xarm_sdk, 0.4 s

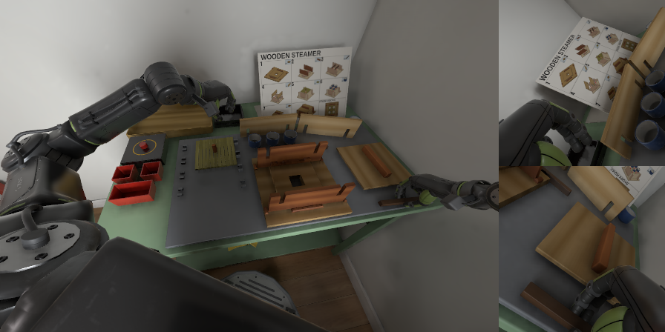R 510 -339 29, 0 0 -100, 88 48 0, 10, tips 15 34 124, 23 60 125, 6 59 124, -10 40 64, -21 39 58. L 522 271 195, 33 4 -94, -90 32 -30, 27, tips 15 -25 124, 23 -68 125, 7 -68 125, -10 -40 66, -21 -39 59. Base. Head 20 51. Camera 94 26 521, 59 22 -77, 35 -94 0
right.set_servo_cartesian([510.2, -339.3, 28.8, -179.8, -0.2, 118.5])
right.set_gripper_position(91)
right.move_thumb(15.0, 34.3, 123.8)
right.move_index(23.4, 59.8, 124.9)
right.move_middle(5.9, 59.4, 124.5)
right.move_ring(-9.6, 40.5, 64.1)
right.move_little(-21.5, 39.1, 58.0)
left.set_servo_cartesian([522.2, 271.4, 194.5, -162.3, 8.0, -107.0])
left.set_gripper_position(242)
left.move_thumb(14.6, -25.4, 124.3)
left.move_index(23.4, -67.8, 125.3)
left.move_middle(6.5, -67.6, 125.2)
left.move_ring(-9.8, -40.4, 66.2)
left.move_little(-21.2, -38.9, 59.4)
base.move(0.0, 0.0, 0.0)
head.move(20.4, 50.7)

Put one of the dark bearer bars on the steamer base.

right.set_servo_cartesian([511.0, -339.6, 39.7, -179.8, -0.2, 118.5])
right.set_gripper_position(0)
right.move_thumb(17.1, 54.3, 116.2)
right.move_index(21.4, 49.8, 120.9)
right.move_middle(5.9, 49.4, 120.5)
right.move_ring(-9.6, 40.4, 59.7)
right.move_little(-20.4, 40.1, 55.0)
left.set_servo_cartesian([522.2, 271.3, 194.6, -162.3, 8.0, -107.0])
left.set_gripper_position(240)
left.move_thumb(14.5, -25.6, 124.3)
left.move_index(23.4, -67.9, 125.3)
left.move_middle(6.5, -67.4, 125.1)
left.move_ring(-9.9, -40.5, 66.4)
left.move_little(-20.9, -38.9, 59.3)
base.move(0.0, -0.1, 0.0)
